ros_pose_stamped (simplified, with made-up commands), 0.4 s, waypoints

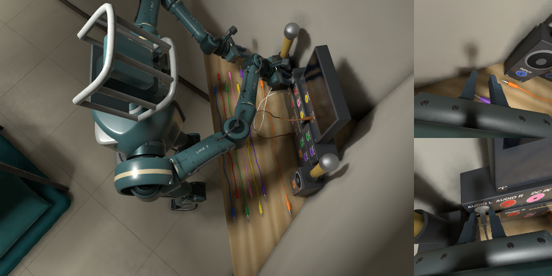R 587 190 963, 75 1 -66, 1 -100 0, 24. L 441 376 918, 76 19 -63, 24 -97 1, 24. Base. Camera 247 -410 1981, -1 35 -94, 99 -10 -5
right_pose: {position: {x: 0.5867, y: 0.1900, z: 0.9627}, orientation: {x: -0.912, y: -0.007, z: -0.410, w: 0.002}}
right_gripper: {position: 0.0240}
left_pose: {position: {x: 0.4411, y: 0.3763, z: 0.9182}, orientation: {x: -0.895, y: -0.112, z: -0.429, w: 0.050}}
left_gripper: {position: 0.0245}
base: {forward: 0.0000, left: 0.0000, turn_left: 0.000}

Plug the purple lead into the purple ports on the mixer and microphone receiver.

right_pose: {position: {x: 0.4916, y: 0.1680, z: 0.9926}, orientation: {x: -0.905, y: 0.089, z: -0.414, w: -0.047}}
left_pose: {position: {x: 0.4414, y: 0.3751, z: 0.9180}, orientation: {x: -0.894, y: -0.120, z: -0.429, w: 0.053}}
base: {forward: -0.0001, left: 0.0000, turn_left: 0.000}
